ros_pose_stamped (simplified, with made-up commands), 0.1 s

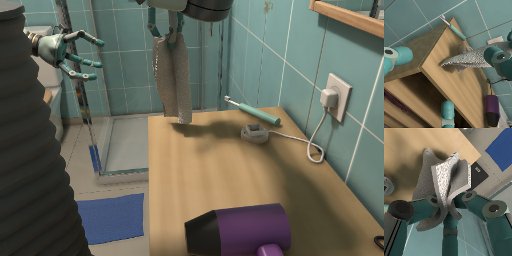R 464 -233 1079, -1 0 -100, 51 86 -1, 7, tips 0 -9 147, 9 6 147, -11 10 146. L 398 -8 1005, 64 -70 -33, 22 -24 94, 89, tips 0 53 147, 46 -26 147, -45 -27 147. Camera -109 -752 1288, 67 53 -51, 61 -79 -2
right_pose: {position: {x: 0.4643, y: -0.2325, z: 1.0789}, orientation: {x: -0.267, y: -0.964, z: 0.002, w: 0.002}}
right_gripper: {position: 0.0066}
right_thumb: {thumb_x: 0.0000, thumb_y: -0.0085, thumb_z: 0.1466}
right_index: {index_x: 0.0089, index_y: 0.0062, index_z: 0.1465}
right_middle: {middle_x: -0.0106, middle_y: 0.0099, middle_z: 0.1459}
left_pose: {position: {x: 0.3979, y: -0.0078, z: 1.0047}, orientation: {x: 0.760, y: 0.292, z: 0.210, w: 0.540}}
left_gripper: {position: 0.0894}
left_thumb: {thumb_x: 0.0000, thumb_y: 0.0530, thumb_z: 0.1467}
left_index: {index_x: 0.0456, index_y: -0.0263, index_z: 0.1466}
left_middle: {middle_x: -0.0453, middle_y: -0.0265, middle_z: 0.1466}

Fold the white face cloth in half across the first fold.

right_pose: {position: {x: 0.5050, y: -0.1896, z: 1.0775}, orientation: {x: -0.266, y: -0.964, z: 0.000, w: -0.001}}
right_gripper: {position: 0.0414}
right_thumb: {thumb_x: 0.0000, thumb_y: 0.0252, thumb_z: 0.1208}
right_index: {index_x: -0.0281, index_y: -0.0168, index_z: 0.1079}
right_middle: {middle_x: 0.0249, middle_y: -0.0149, middle_z: 0.1101}
left_pose: {position: {x: 0.3976, y: -0.0079, z: 1.0049}, orientation: {x: 0.760, y: 0.292, z: 0.210, w: 0.541}}
left_gripper: {position: 0.0897}
left_thumb: {thumb_x: 0.0000, thumb_y: 0.0527, thumb_z: 0.1466}
left_index: {index_x: 0.0459, index_y: -0.0266, index_z: 0.1466}
left_middle: {middle_x: -0.0456, middle_y: -0.0270, middle_z: 0.1465}
